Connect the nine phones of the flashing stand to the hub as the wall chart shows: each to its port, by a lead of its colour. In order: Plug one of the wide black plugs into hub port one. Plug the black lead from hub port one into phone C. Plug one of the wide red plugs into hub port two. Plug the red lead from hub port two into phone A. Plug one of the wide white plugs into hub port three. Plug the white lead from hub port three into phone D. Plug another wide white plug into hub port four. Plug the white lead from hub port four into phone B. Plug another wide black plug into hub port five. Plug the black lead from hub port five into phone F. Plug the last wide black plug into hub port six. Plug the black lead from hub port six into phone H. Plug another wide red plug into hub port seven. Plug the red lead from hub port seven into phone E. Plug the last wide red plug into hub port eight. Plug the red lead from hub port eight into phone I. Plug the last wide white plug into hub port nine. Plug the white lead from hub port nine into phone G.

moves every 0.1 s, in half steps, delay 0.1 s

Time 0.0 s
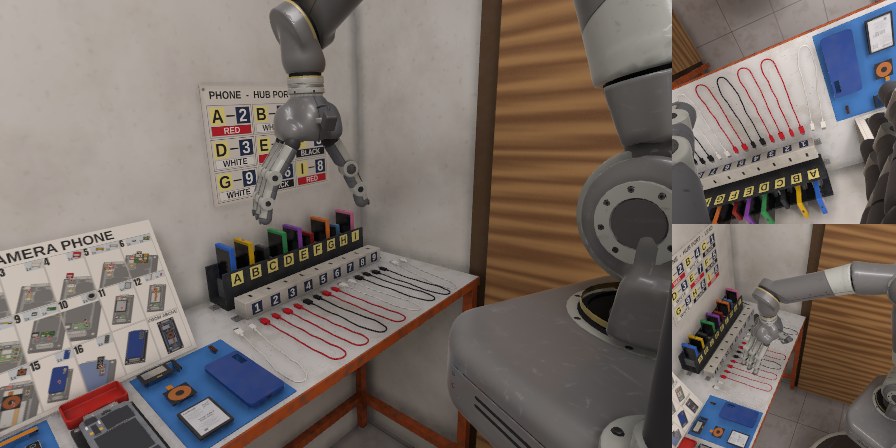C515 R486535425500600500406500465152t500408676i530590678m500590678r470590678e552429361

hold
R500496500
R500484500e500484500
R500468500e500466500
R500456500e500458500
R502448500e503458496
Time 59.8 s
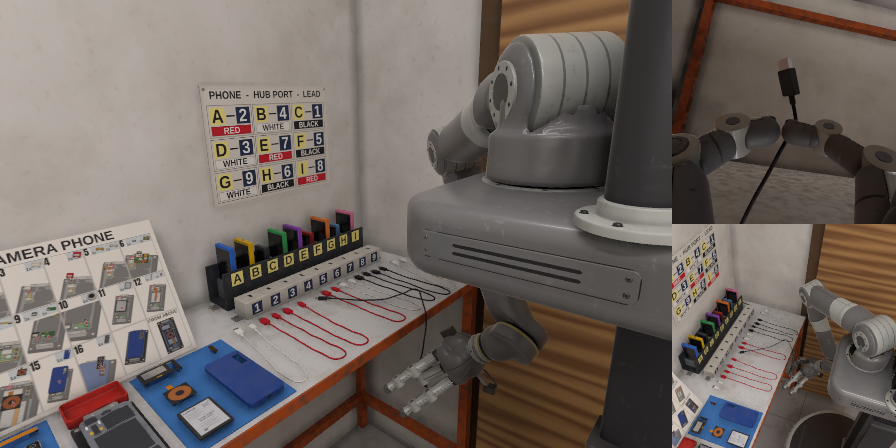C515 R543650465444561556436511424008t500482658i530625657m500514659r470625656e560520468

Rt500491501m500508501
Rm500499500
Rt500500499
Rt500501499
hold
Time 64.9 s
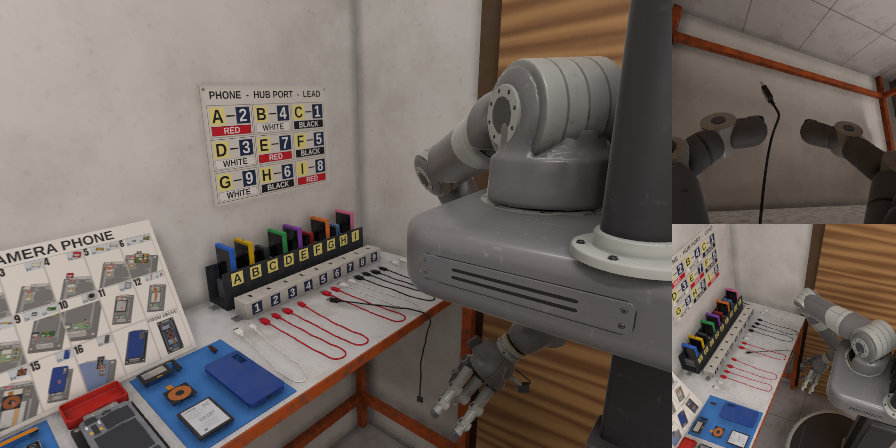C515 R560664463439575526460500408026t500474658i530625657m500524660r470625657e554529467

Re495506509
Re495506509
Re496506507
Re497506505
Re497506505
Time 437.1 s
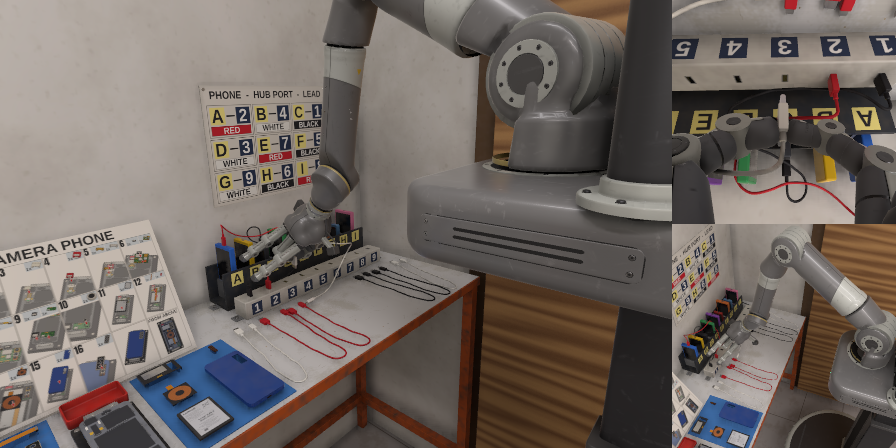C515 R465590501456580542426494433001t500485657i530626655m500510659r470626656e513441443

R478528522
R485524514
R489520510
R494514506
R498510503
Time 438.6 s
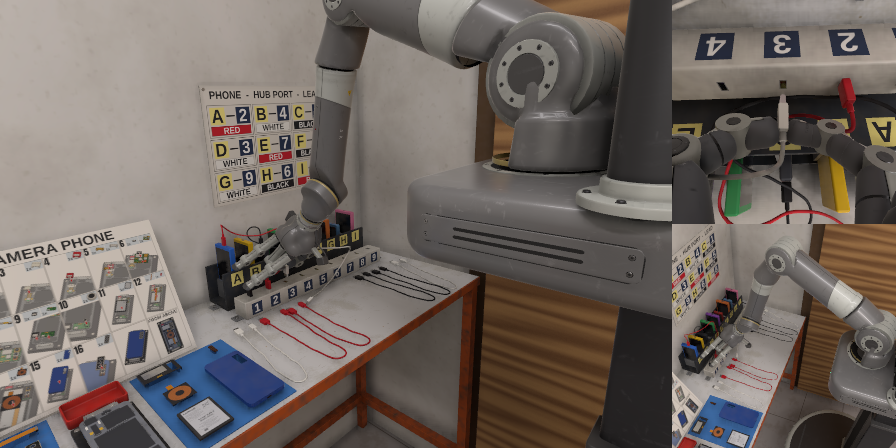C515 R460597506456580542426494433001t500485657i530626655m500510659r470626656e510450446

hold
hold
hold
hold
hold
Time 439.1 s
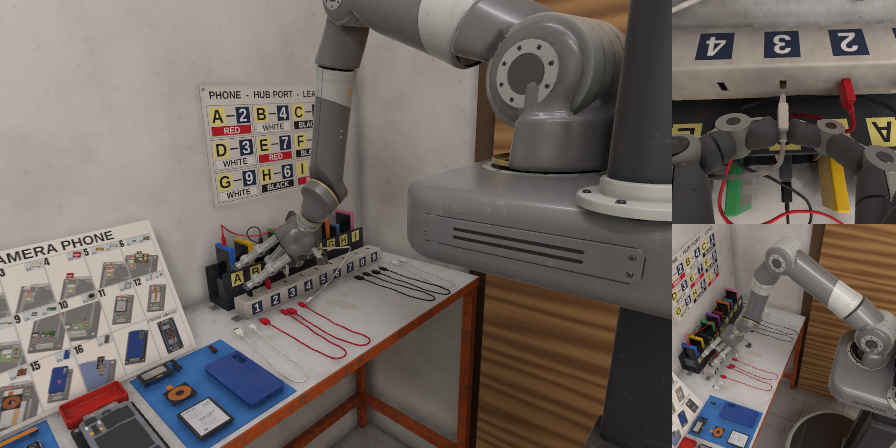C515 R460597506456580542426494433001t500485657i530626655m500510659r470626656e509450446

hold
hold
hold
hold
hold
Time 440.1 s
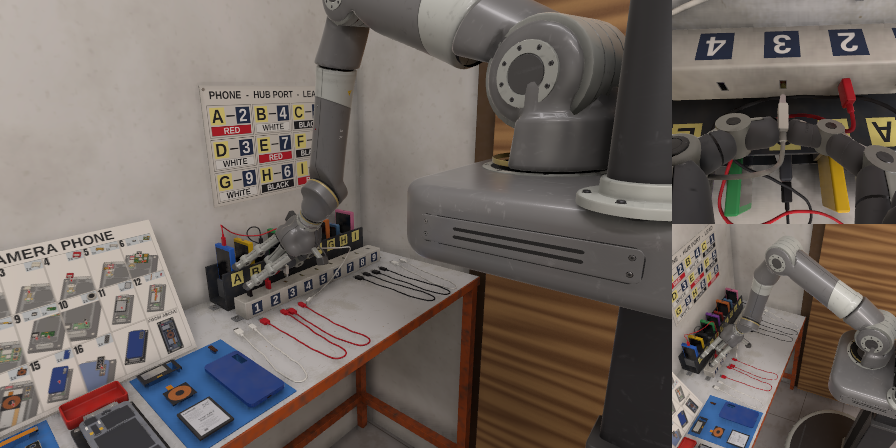C515 R460597506456580542426494433001t500485657i530626655m500510659r470626656e509450446

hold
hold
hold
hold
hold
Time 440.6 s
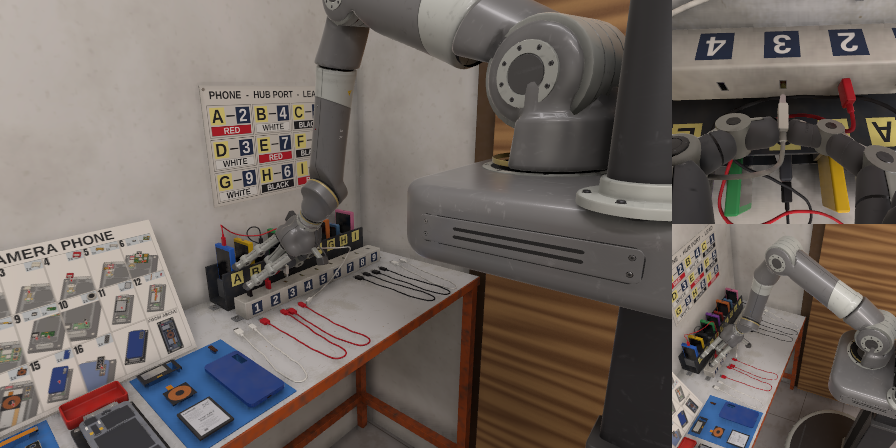C515 R460597506456580542426494433001t500485657i530626655m500510659r470626656e509450446

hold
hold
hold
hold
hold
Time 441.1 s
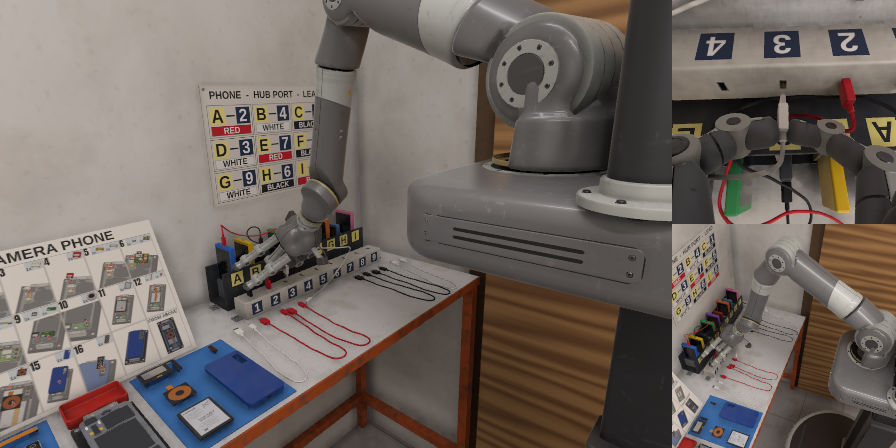C515 R460597506456580542426494433001t500485657i530626655m500510659r470626656e509450446

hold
R498506499
R498512499
R498514499
R498514499
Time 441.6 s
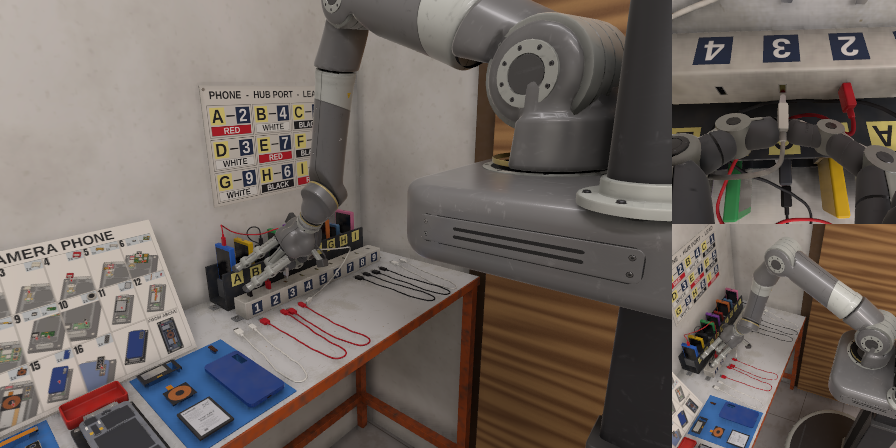C515 R459599506456580542426494434001t500485657i530626655m500510659r470626656e509451447

R498510499
R498506499
hold
R500502500
hold
hold
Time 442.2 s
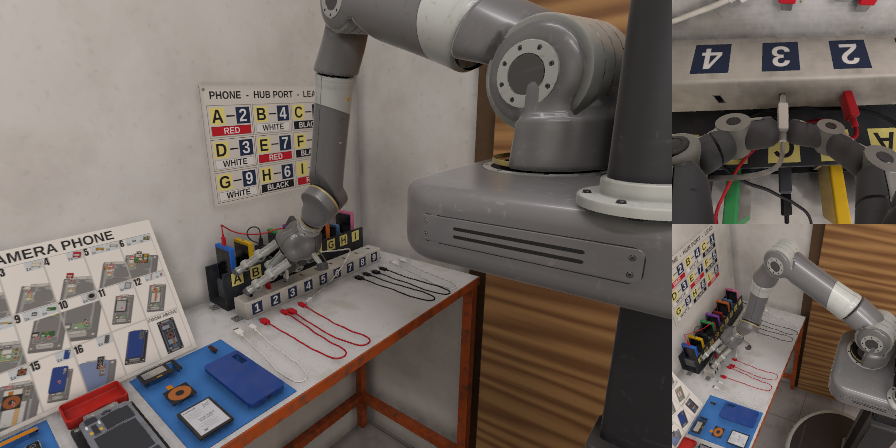C515 R459600506456580541426493433001t500485657i530626655m500510659r470626656e509453447

hold
R500504500
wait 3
R497504501
R497506501
hold
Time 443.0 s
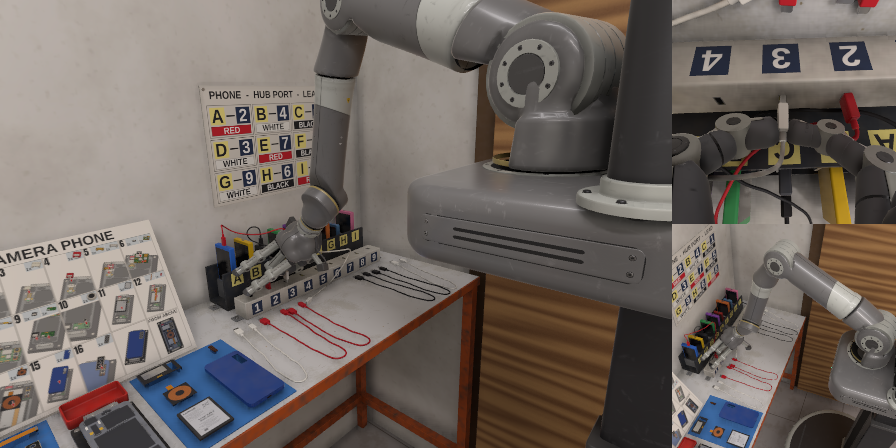C515 R459601506456580542426494433001t500485657i530626655m500510659r470626656e508454447

R501504498
hold
hold
R500506500
hold
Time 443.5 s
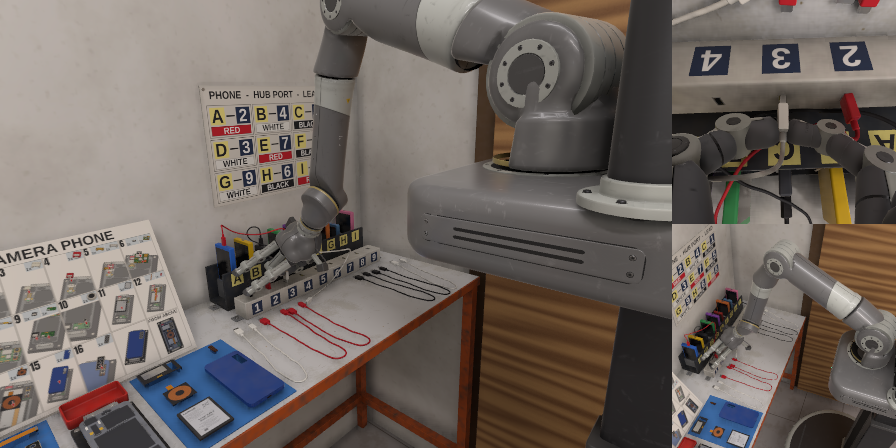C515 R459601506456579542426494433001t500485657i530626655m500510659r470626656e508454447

R503506499
R504506498
R505506496
hold
R504508498
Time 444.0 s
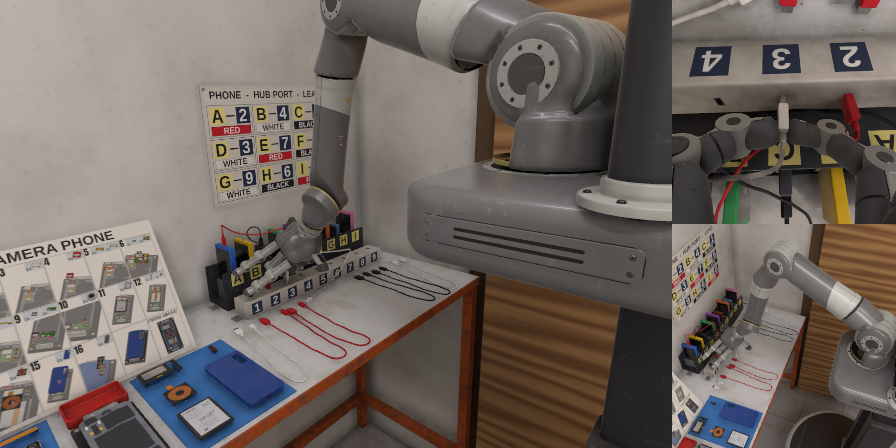C515 R459601506456579542426494433001t500485657i530626655m500510659r470626656e508454447

R501510498
R500510500
R500510500
R500510500
hold
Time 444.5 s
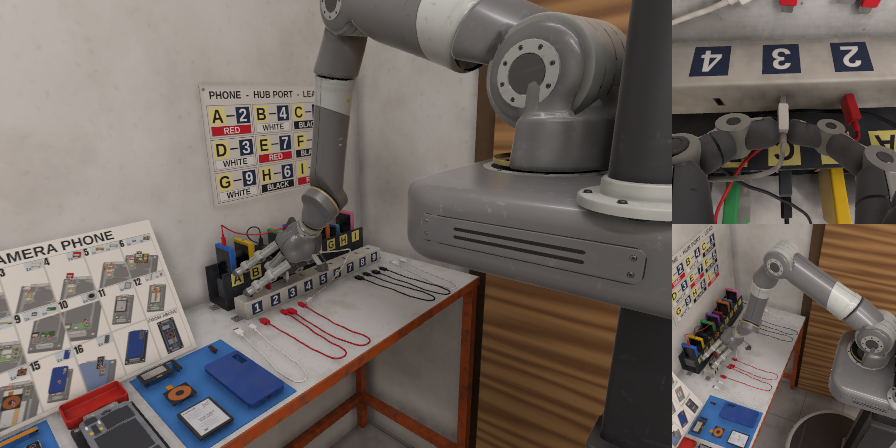C515 R459601506456579542426494433001t500485657i530626655m500510659r470626656e508454447

hold
R501504498
R501498498
R500494500
R499488502
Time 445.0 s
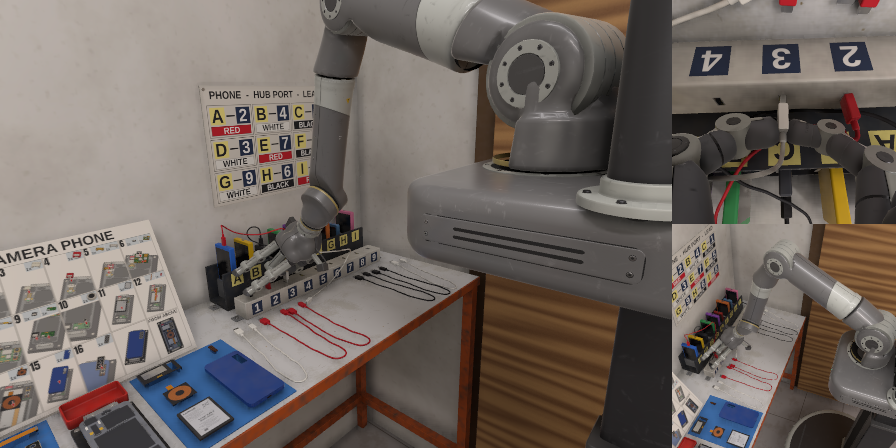C515 R459601506456580541426494433001t500485657i530626655m500510659r470626656e508453447

R499488502
R496492502
hold
hold
hold
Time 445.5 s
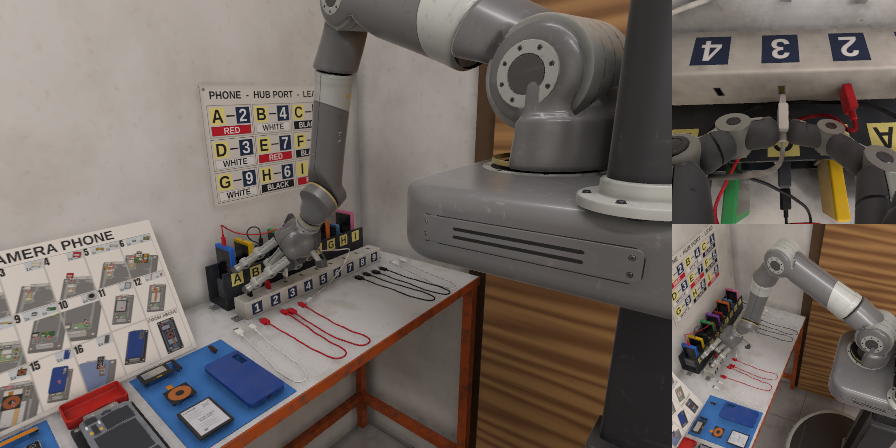C515 R459599506456580542426494433001t500485657i530626655m500510659r470626656e508452447

R501502503
R501504503
R502504501
R500504500
R500504500
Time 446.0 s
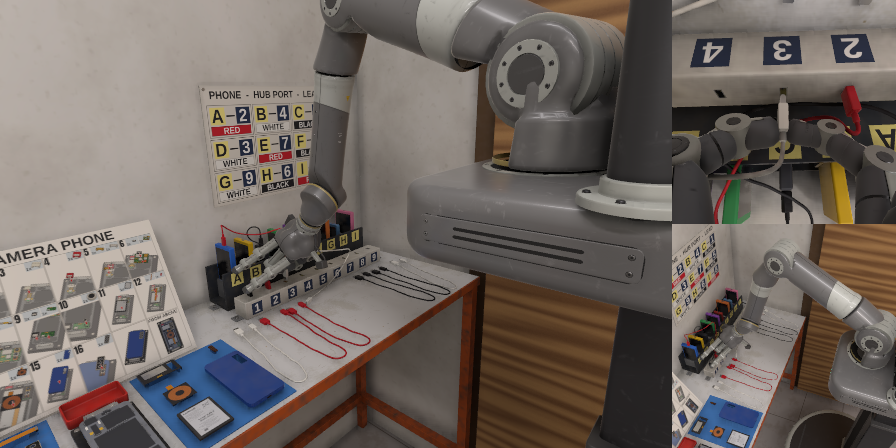C515 R459600506456580542426494433001t500485657i530626655m500510659r470626656e508452447

R500504500
hold
R500502500
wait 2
R500502500
R500504500
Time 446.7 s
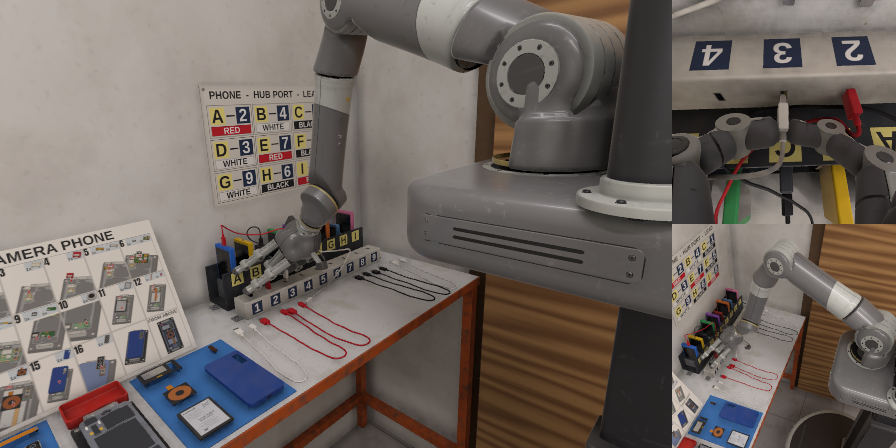C515 R459600506456580542426494433001t500485657i530626655m500510659r470626656e508453447

R500504500
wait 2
R500502500
R500504500
R500504500
hold
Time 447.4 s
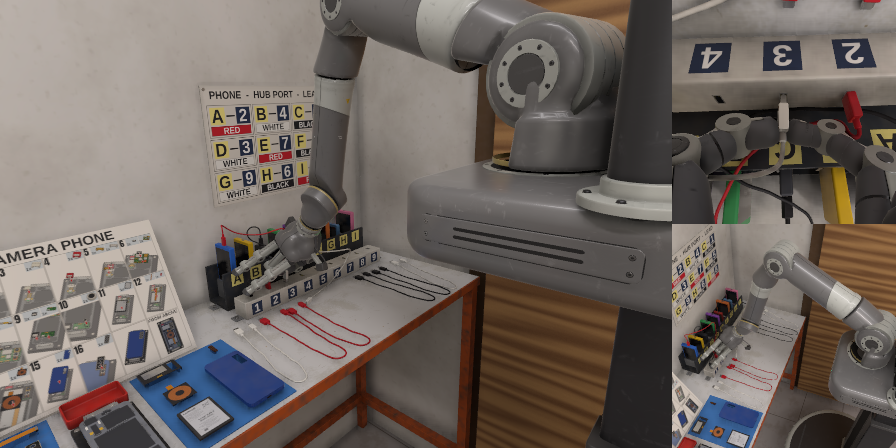C515 R459601506456580542426494433001t500485657i530626655m500510659r470626656e508454448

hold
R502504501
R502506501
R503506499
R504504498
R505504496
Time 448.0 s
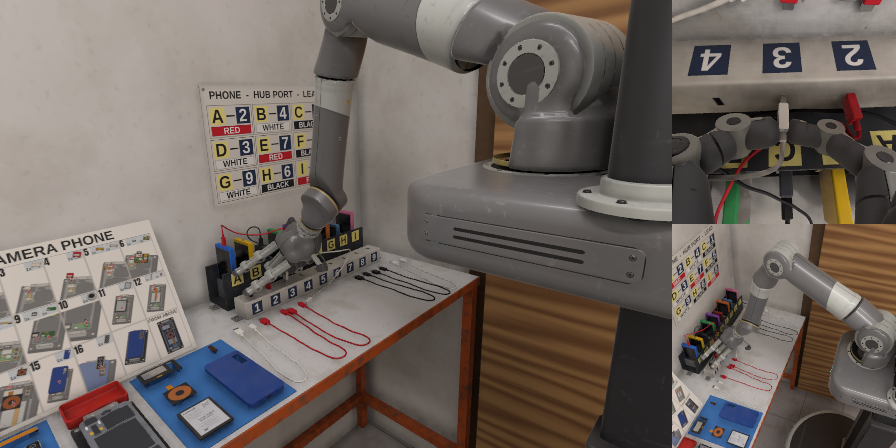C515 R459601506456579542426493433001t500485657i530626655m500510659r470626656e508454448

R505504496
R507504497
R507504497
R504506498
R502506501
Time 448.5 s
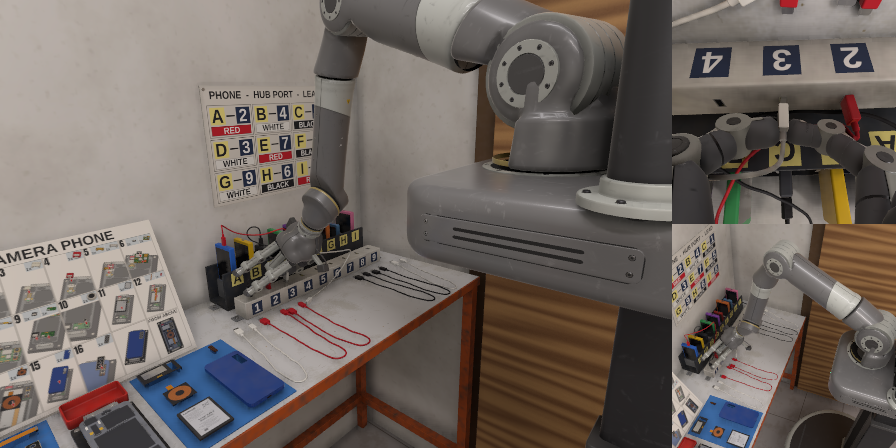C515 R460601506456579542426493433001t500485657i530626655m500510659r470626656e508454448

R502508501
R501508503
hold
hold
R502508501
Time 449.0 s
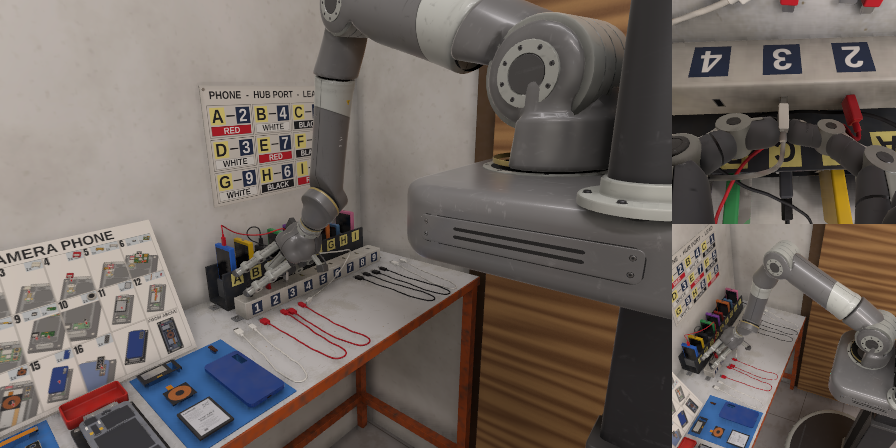C515 R459602506456579542426493433001t500485657i530626655m500510659r470626656e508454448

R502510501
R503512499
R503514499
R503516499
R503518499
R503520499
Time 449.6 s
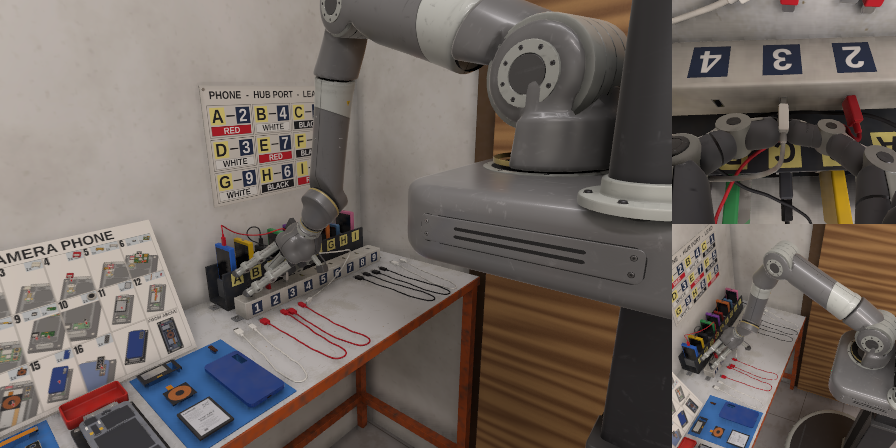C515 R459602506455579542426493433001t500485656i530626655m500510659r470626656e508455448

R503522499
hold
hold
R504520498501490498500
R504520498501484498500
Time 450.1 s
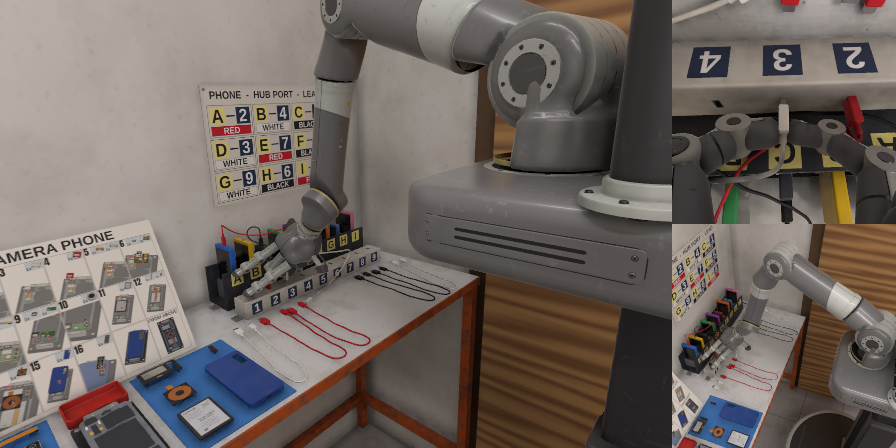C515 R459602506455579541427494432002t500486656i530626655m500511659r470626656e508455448

R503520499498498499500
R503518499498514499500
R503516499501522498500
R504514498501520498500
R503514499501506498500e492510498
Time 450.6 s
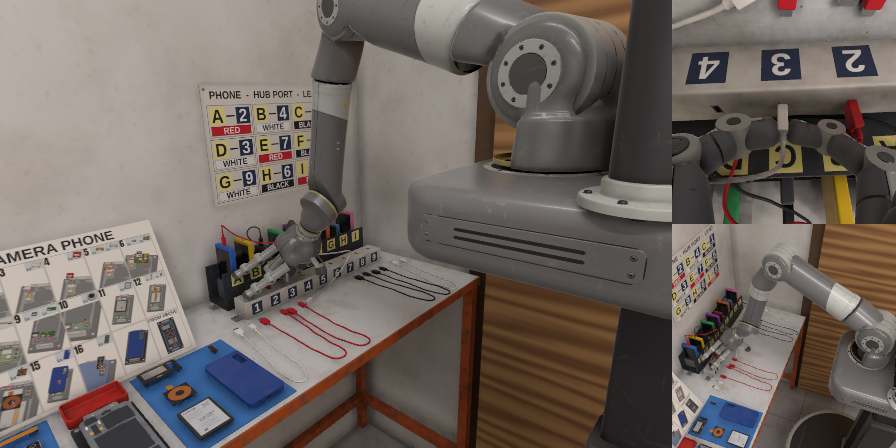C515 R459603506457579543423493436002t500485656i530626655m500511659r470626656e507456447

R504514500501490498500e517510518
R504514500
hold
R503514499501500498500
hold
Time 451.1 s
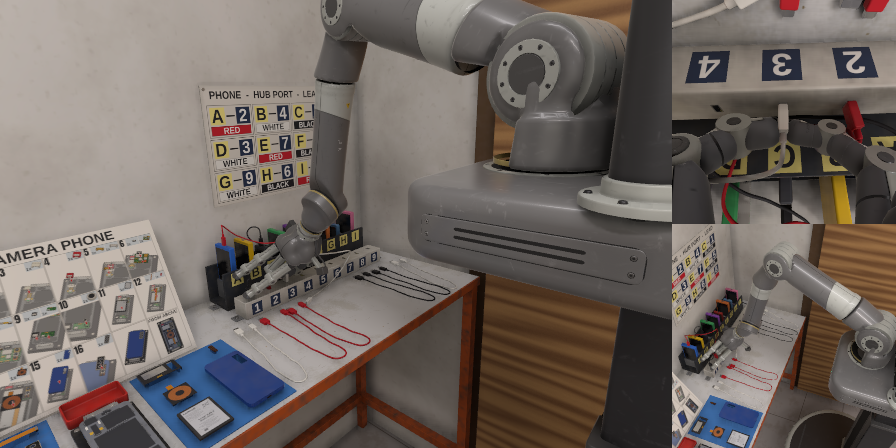C515 R459603506456579542426494433002t500486656i530627655m500511659r470626656e508456448

hold
R503516499
hold
R503516499
hold
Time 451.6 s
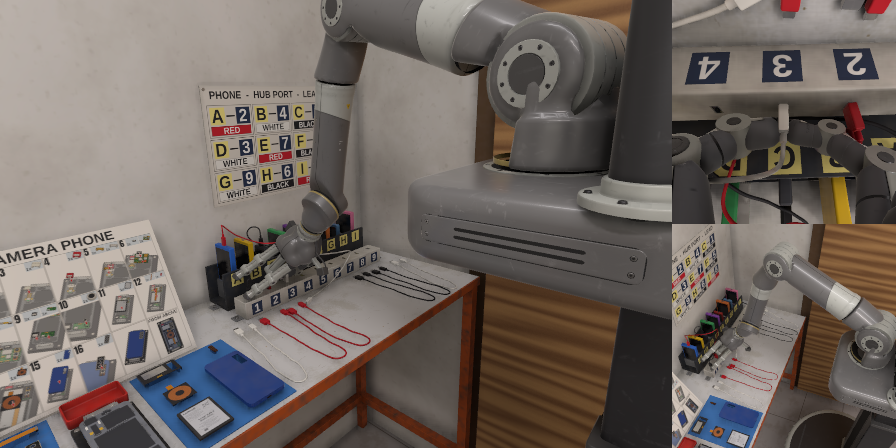C515 R459603506455579542426494433001t500486656i530627655m500511659r470626656e508456449

hold
R503508499t500493502i500498502m500509502r500498501
R503502499t500491502m500511502
R503502499t500491502m500513502r500499501
R500500500500500500500m500510501
Rt500499500m500507501
Rt500501500
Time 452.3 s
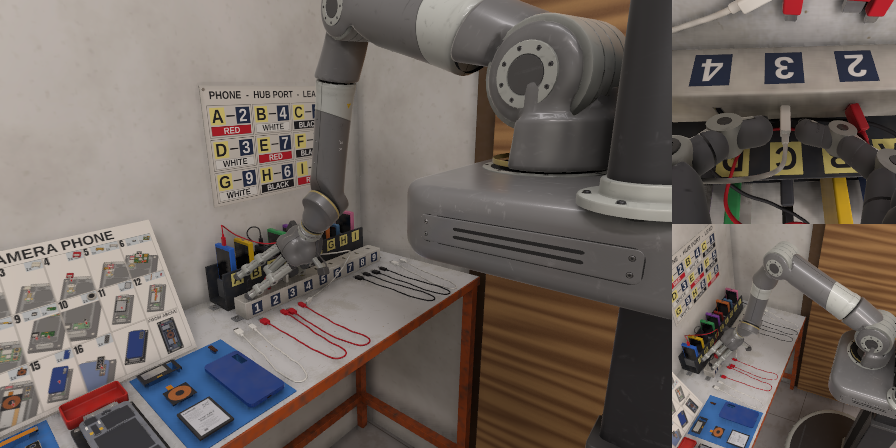C515 R460604506456579541426493433019t500478658i530625657m500520660r470625656e509456449

Rt500502500m500503501
Rm500502501
R498500499t500499500
R502498497t500499500
R504496493m500501501
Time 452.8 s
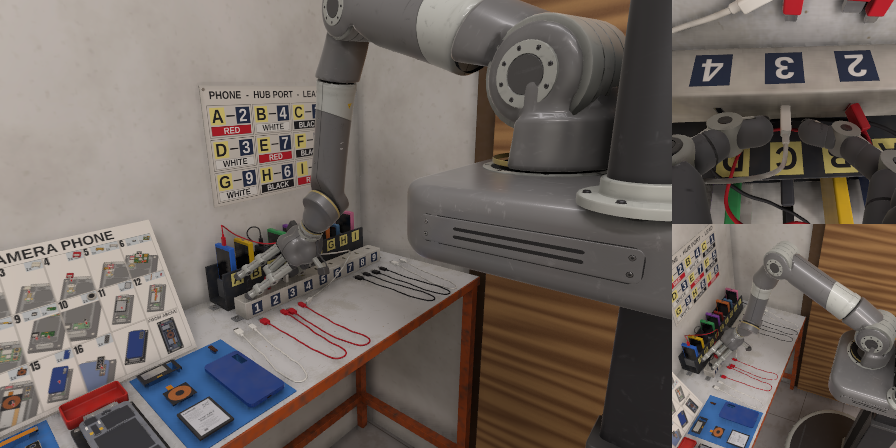C515 R460603506456579541426493433020t500478658i530625657m500522660r470625657e509456449

R510490487m500501500
R519484481m500501500
R527478474m500500499
R532474470m500499500
R534472471m500498500
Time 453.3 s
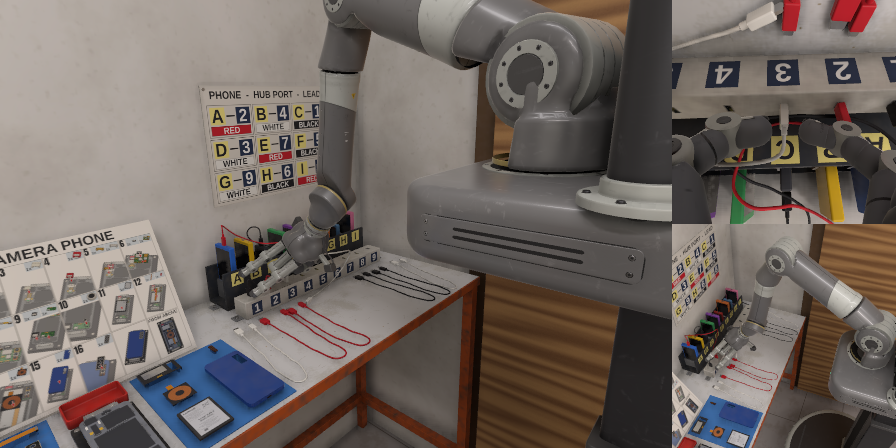C515 R465599501456579542426494433021t500478658i530625657m500522660r470625657e510451447

R533474473m500498500
R524480479
R515488486
hold
R501500498
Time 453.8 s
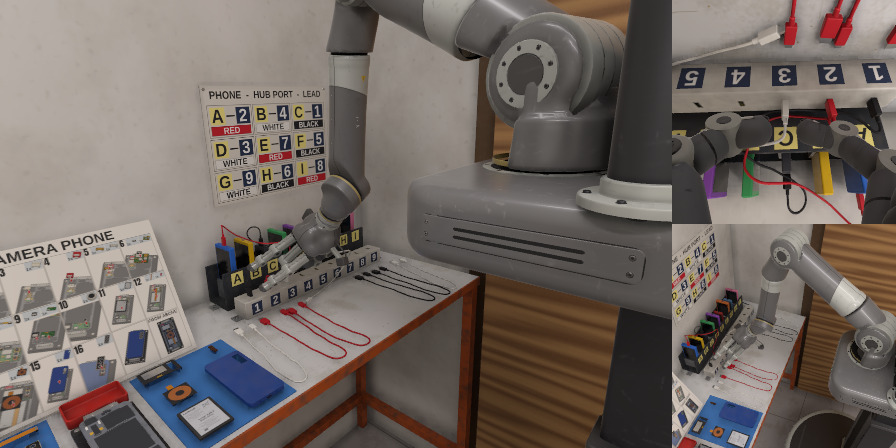C515 R471594495456579542426494433019t500478658i530625657m500521660r470625657e513443444

hold
hold
R509498493499500497500t500496500m500504500
R522496487496500495500
R538494479492498490500m500503500
R550490474488498486500
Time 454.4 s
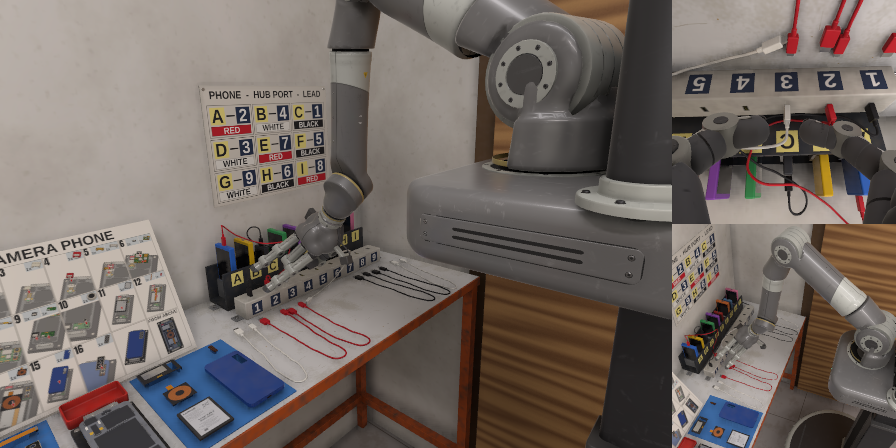C515 R475593493458582540426494433025t500475658i530625657m500524660r470625657e513442444

R560486473484498481500
R566484479481496477500
R563486491478496475500
R558486504476498474500
R548486522478498475500
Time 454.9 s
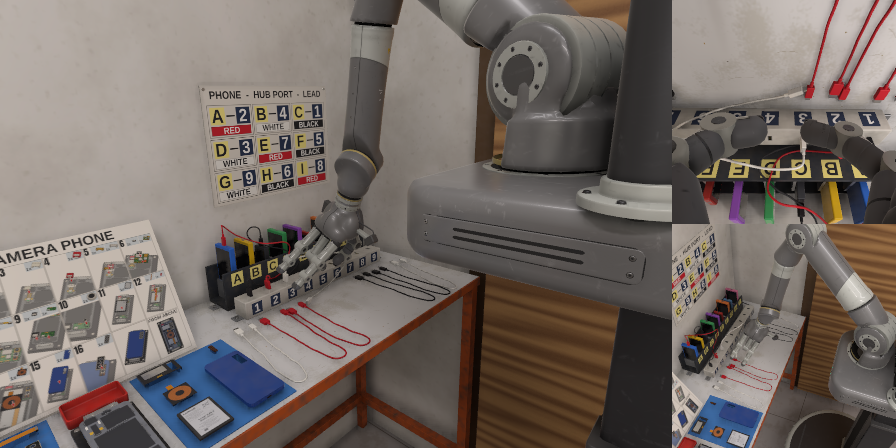C515 R492590487475594524427498432026t500474658i530625657m500524660r470625657e525432443

R538484537478496475500
R529484545478496478500
R519486546483498482500
R508492537487500487500
R503496525492500490500
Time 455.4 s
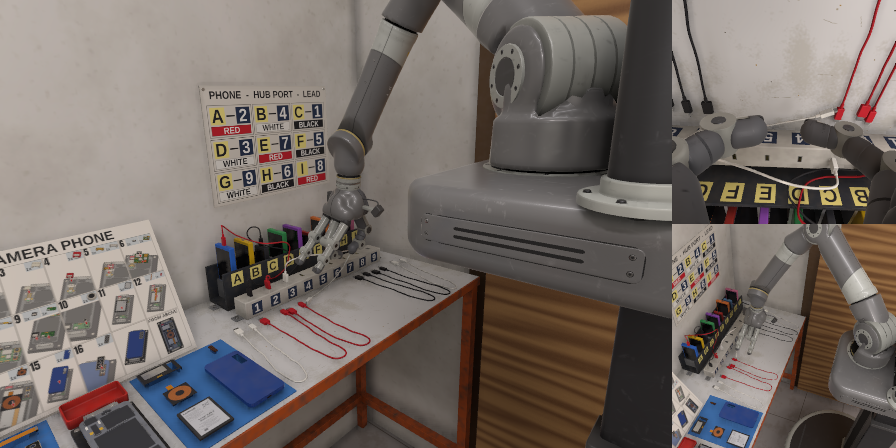C515 R501586497494600506429500430026t500474658i530625657m500524660r470625657e546436453

R501496514
hold
R500500500500500500500
hold
hold
R498500499e493498496
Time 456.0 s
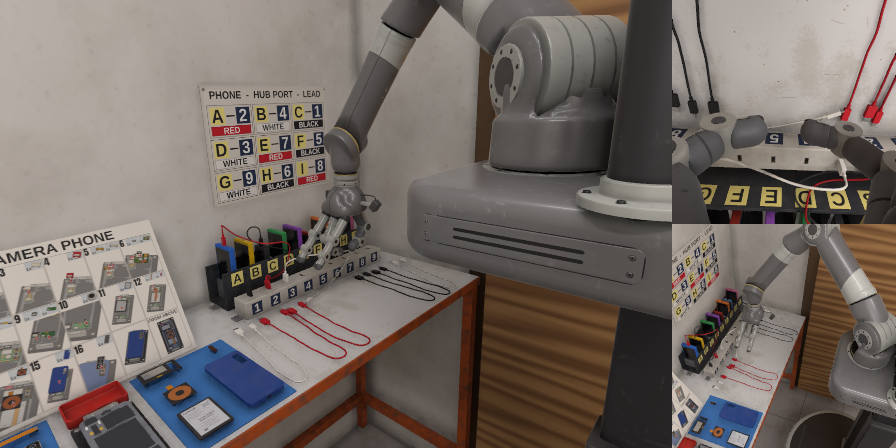C515 R501586499497600504429500429026t500474658i530625657m500524660r470625657e547438455

R495502497499500502500e492498498
R491504495498500503500e493502500
R488508493498498503500e490504501
R483510490497498505500e487504499
R479510488496500507500e484506500
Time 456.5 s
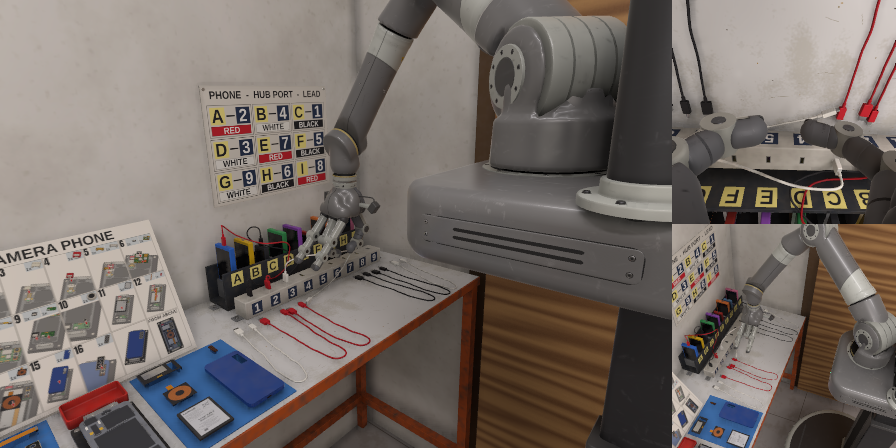C515 R499587498495600502430498429026t500474658i530625657m500524660r470625657e545439455

R477512488498500508500e481506500
R474514489498498508500e478508501
R471516490498498508500e478510501
R470516491499500509500e477510500
R470516496501500510500e473508498
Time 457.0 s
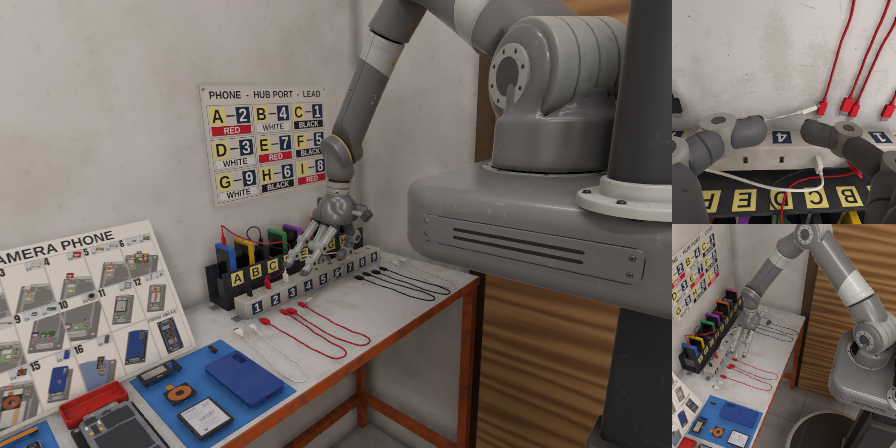C515 R492590495488599499431491429026t500474658i530625657m500524660r470625657e539441455

R471516499501500510500e472510497
R471516501504500509500e472510497
R474516505507500509500e473508495
R476514509508502507500e473510495
R478514513508502507500e473510495
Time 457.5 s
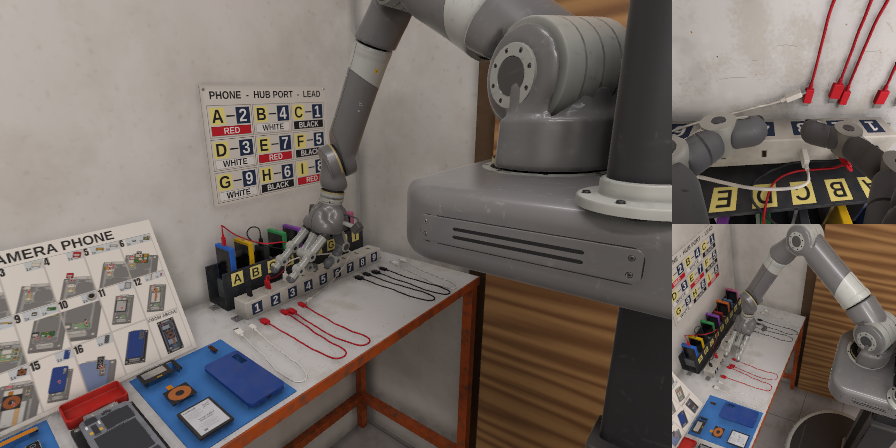C515 R484595495480598502431487428026t500474658i530625657m500524660r470625657e531443454

R482512515509502505500e473510495
R486512515510502503500e474508493
R488510516511502502500e475510495
R491508515509502501500e478508494
R495508516509502501500e478508494
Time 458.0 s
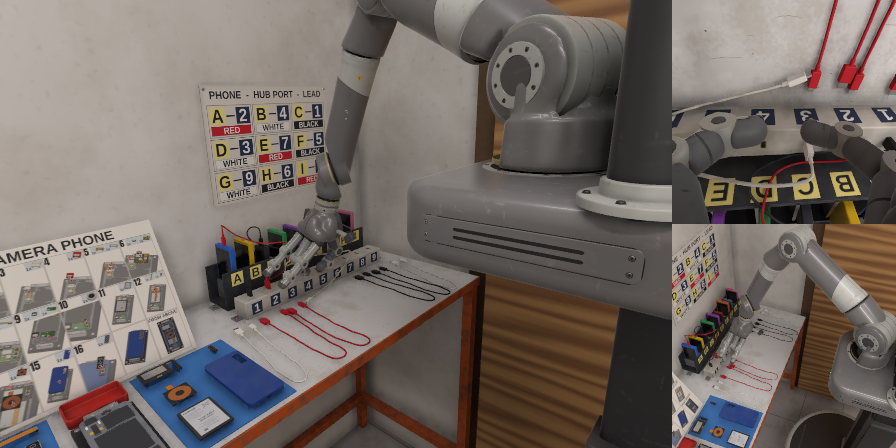C515 R479599500476597510430490429026t500474658i530625657m500524660r470625657e524446452

R496506514509502501500e481506493
R499504513507502500500
R498504511505500499500
R499504509505500499500
R499502506
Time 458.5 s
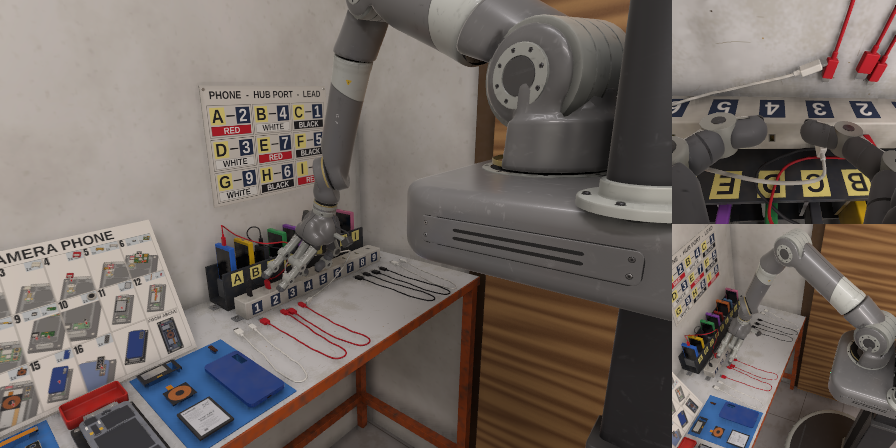C515 R478600504476596517429495429026t500474658i530625657m500524660r470625657e519448451

hold
hold
R499506502t500504500m500497500
R496512502t500507500m500495500
R493520503m500495500
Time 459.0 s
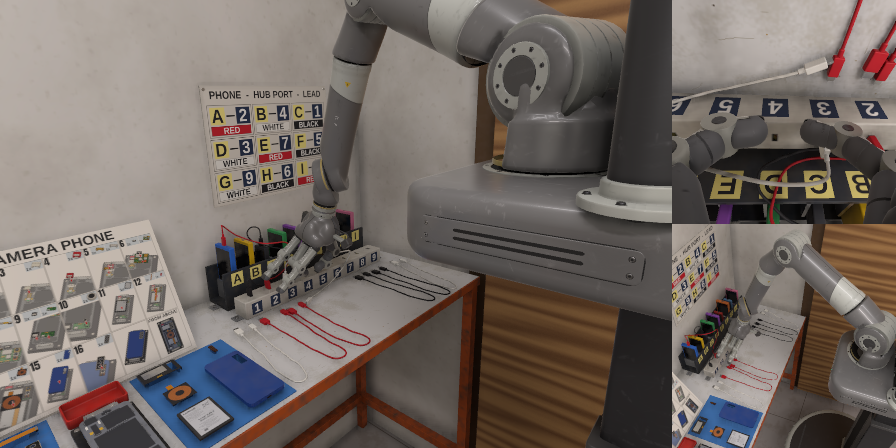C515 R478601505477595518429496429024t500475658i530625657m500523660r470625657e519449451

R492528505m500495500
R491532504t500503500m500495500
R491530504t500502500e484528504
R493522503t500499499m500499499e486520501
R496514502t500503498i500498501m500494497r500498501e495514504
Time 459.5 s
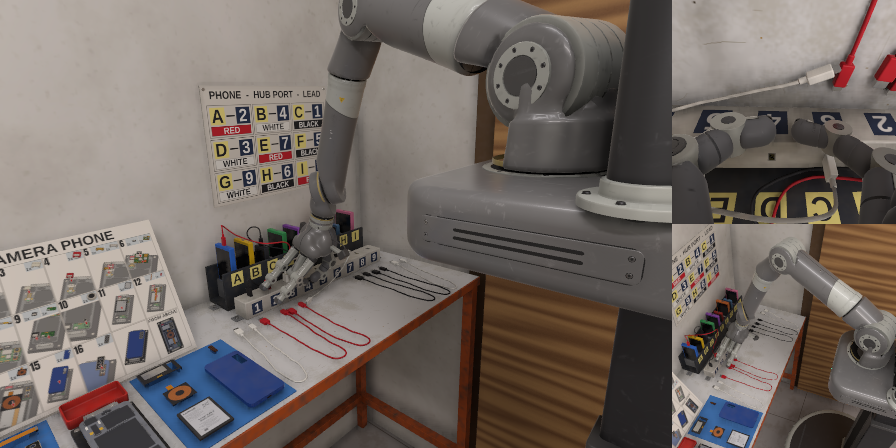C515 R475609506477596518429496429011t500481658i530625657m500516660r470625657e516455453

R499506502t500506496i500495505m500489494r500495505e501506503
R500502500t500509496i500492507m500486493r500492507e502500501
Ri500492506
R500502500501502498500t500498503i500504496m500508505r500501499
Rr500505495
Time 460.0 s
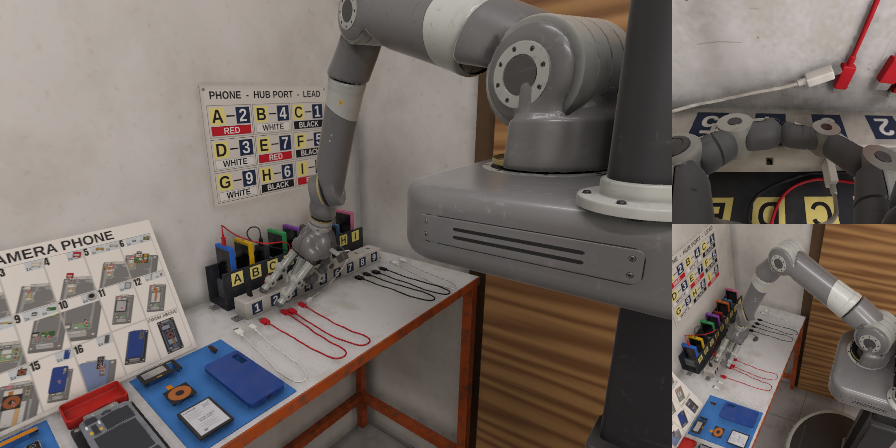C515 R475610506476595518429496429000t500487655i530616664m500506655r470622659e516457454

Rt500497502r500506494
Rr500505495
R500508500t500499500
R500514500r500502498
R498518499r500502498
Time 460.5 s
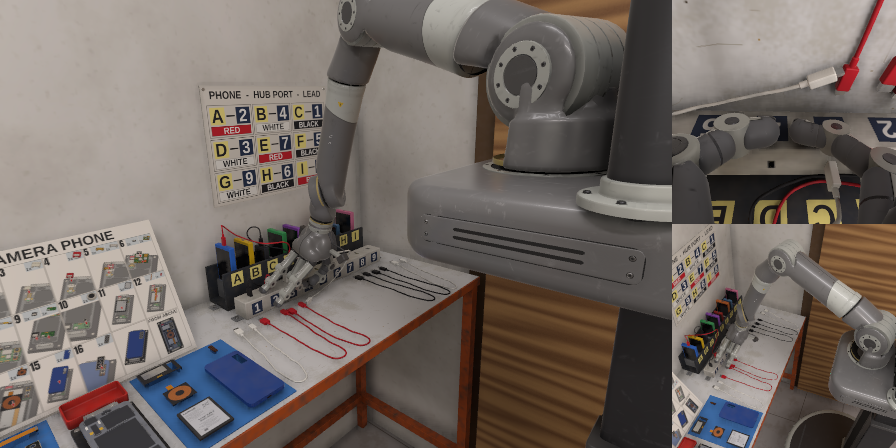C515 R475611506476595518429496430007t500484658i530624657m500515660r470626656e516458454

R498524499r500502498
R497528498r500501498
R496530495
R494530494r500497503
R494532494r500495505
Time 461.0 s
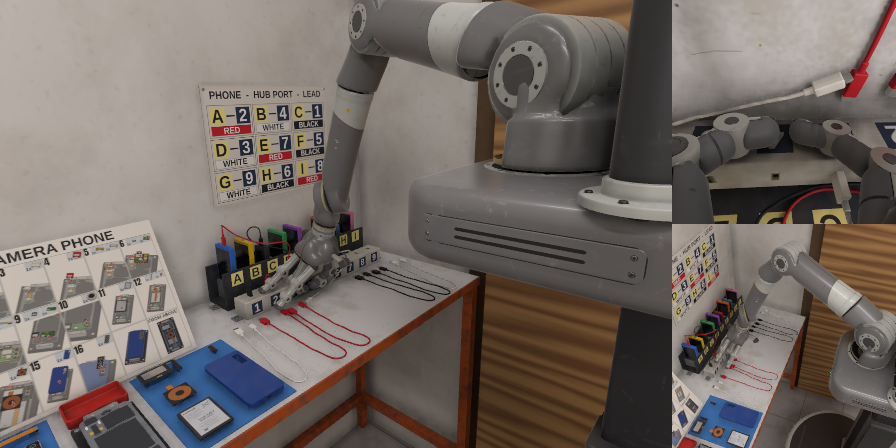C515 R475614507472595517429492430007t500484657i530624657m500515660r470632649e520461458

Rr500493506
R495526492t500499501r500491508
Rr500490509
Rr500489510
Rt500499502r500489509
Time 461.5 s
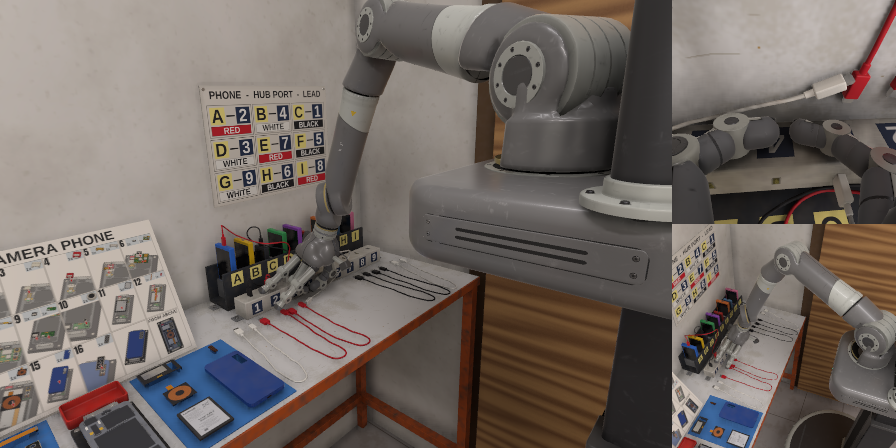C515 R475615507470594516429490430007t500484657i530624657m500515660r470632649e524463460

R501524491t500499502
R507524488r500489509
R517524487r500485512
R526526483r500486511
R538526479t500501499r500485511
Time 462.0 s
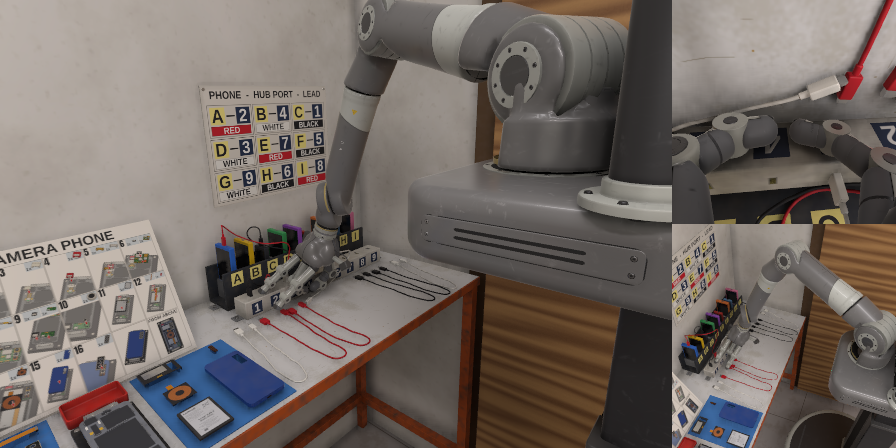C515 R475615506470594516428489431009t500482659i530624657m500515660r470630651e525462460

R548526475r500485512
R553526474r500484512
R552526475r500483513
R534510478r500496504
R536506475r500505498
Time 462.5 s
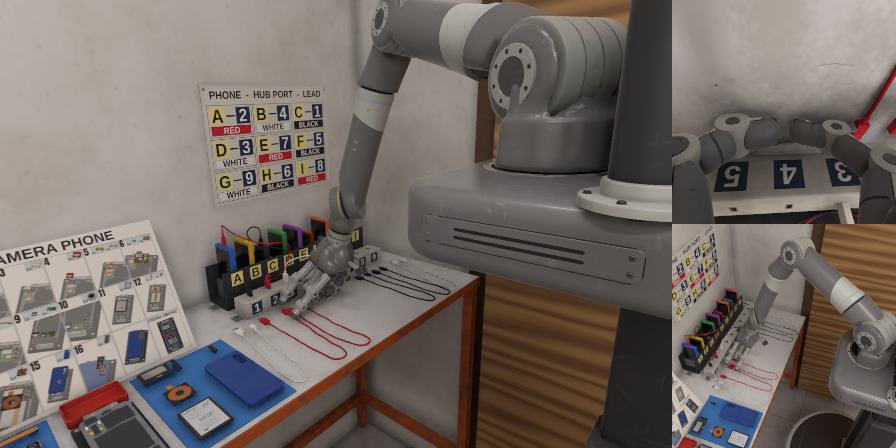C515 R486617501475595517428494431006t500485656i530625657m500515660r470614664e531461462

R538506479t500498502r500507496
R537506480r500507495
R537506480t500497502i500498503r500505496
R538506479
R540506480i500496504
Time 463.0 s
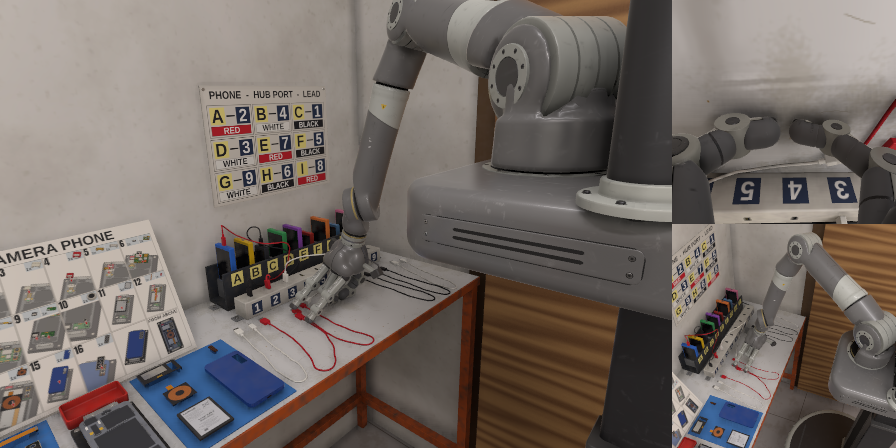C515 R496617495477595518429496430007t500484657i530627654m500515660r470624657e539459463

R539506481t500497502
R532506482t500497503i500495505
R525506485i500495505
R514506492t500497503i500494505
R507506497i500494505
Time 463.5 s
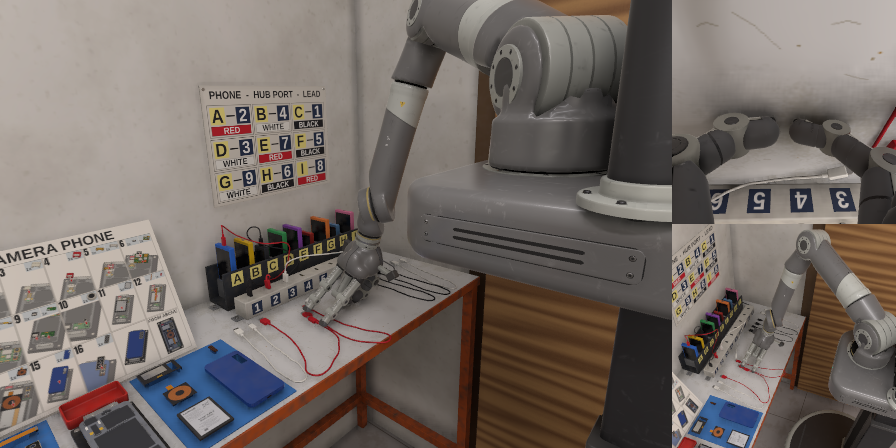C515 R504617491477596518428496430007t500484657i530627655m500515660r470625657e548458465

Rt500497503i500494505
Ri500494505
Ri500494506
hold
hold
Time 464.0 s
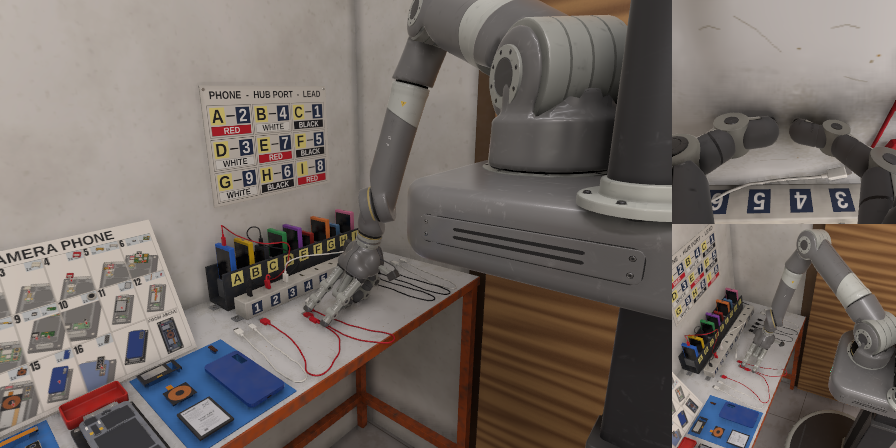C515 R504617491477596518429496430008t500484658i530626656m500515660r470625657e549458465

R500498500t500490503m500506500
R496490502t500484502i500494505m500509500
R489476507t500484501
R484464507t500494499
R487452506t500501498i500503498
